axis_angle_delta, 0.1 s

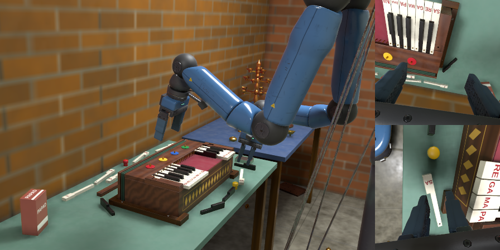R 414 -280 98, 23 7 -97, 92 30 24, 28. L 534 136 301, 27 -5 -96, 1 100 -5, 94. Base. Camera -102 1233 677, 44 -86 -27, -88 -47 4

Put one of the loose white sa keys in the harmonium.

right position: -0.1 -0.1 -3.4; rotation: -0.38 -0.86 -0.34 0.2
left position: 0.0 0.0 0.0
